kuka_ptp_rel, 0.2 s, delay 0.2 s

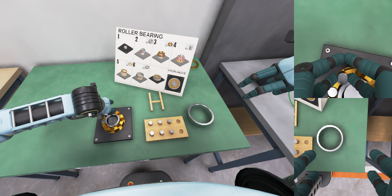R joints 78 108 -43 136 110 -95 119, 322 -359 280, 31 2 -95, 6 -100 0, 78, tips 19 -48 131, 19 47 131, -19 47 131, -19 -47 131. L joints 62 52 -77 134 -134 95 -2, 424 161 71, 43 9 -90, 21 -98 0, 0, tips 18 8 128, 19 -4 127, -19 -14 130, -19 14 130. Torso joints 706. Base. Camera 126 -8 538, 59 -5 -80, -9 -100 0

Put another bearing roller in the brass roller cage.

R: GRIP(78.6)
L: GRIP(6.8)
L: SET_thumb({thumb_x 0.0, thumb_y 1.9, thumb_z 0.7})
L: SET_index({index_x 0.0, index_y -1.5, index_z 0.6})
L: SET_middle({middle_x 0.0, middle_y -1.8, middle_z 0.7})
L: SET_ring({ring_x 0.0, ring_y 1.8, ring_z 0.7})
